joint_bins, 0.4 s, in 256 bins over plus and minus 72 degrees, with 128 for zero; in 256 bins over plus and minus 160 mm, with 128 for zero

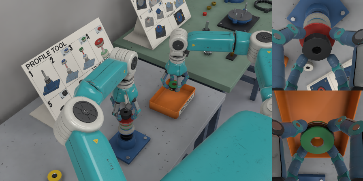R joints 75 72 -69 93 -86 87 68, 495 -373 87, 0 0 -100, -85 53 0, 43, tips 0 -28 122, 28 0 122, 0 28 122, -29 0 122. L joints 115 14 -90 63 -63 83 168, 460 -68 168, -1 0 -100, -16 99 0, 49, tips 0 31 123, 31 0 123, 0 -31 123, -31 0 123. Torso joints 410. Base. Camera -130 463 950, 54 -53 -65, -70 -71 0

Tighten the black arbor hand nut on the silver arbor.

128 128 128 128 128 128 128 56 128 128 128 128 128 128 128 128 128 128 128 128 128 128 128 128 128 128 125 69 128 122 127 121 128 127 128 135 127 134 128 127 128 128 128 128
